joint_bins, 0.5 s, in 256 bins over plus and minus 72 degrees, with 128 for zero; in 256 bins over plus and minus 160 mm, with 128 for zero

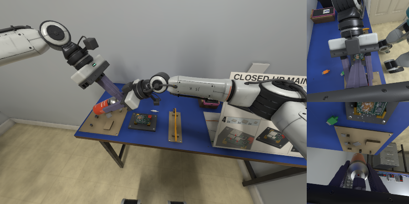R joints 83 13 -92 87 -78 30 -21, 474 209 905, 7 85 -53, -99 10 2, 51. L joints 102 52 -95 96 124 -74 125, 466 143 951, -6 -54 -84, -100 10 1, 0. Torso joints 280. Base. Head 2 45. Camera 151 3 1251, 71 2 -71, 4 -100 0

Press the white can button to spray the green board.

131 130 127 130 127 130 130 83 134 128 133 125 132 119 131 3 128 128 128 128 128 128
